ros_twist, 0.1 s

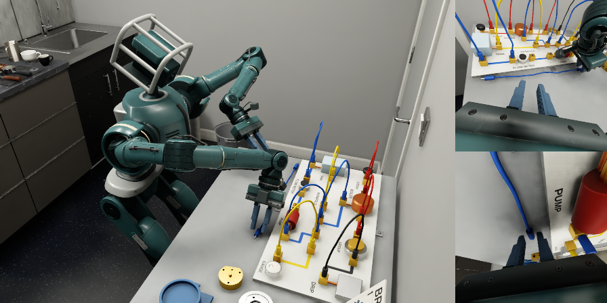R 514 -262 26, -4 -57 -82, 100 -8 0, 24. L 435 23 114, 74 -36 -58, -43 -90 0, 24. Base. Camera 747 -1079 844, -31 78 -54, 93 36 -2

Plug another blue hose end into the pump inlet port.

right_twist: {linear: {x: -0.001, y: -0.001, z: -0.033}, angular: {x: 0.00, y: 0.00, z: 0.00}}
right_gripper: {position: 0.024}
left_twist: {linear: {x: 0.000, y: 0.000, z: 0.000}, angular: {x: 0.00, y: 0.00, z: 0.00}}
left_gripper: {position: 0.024}
cmd_vel: {linear: {x: 0.000, y: 0.000}, angular: {z: 0.00}}
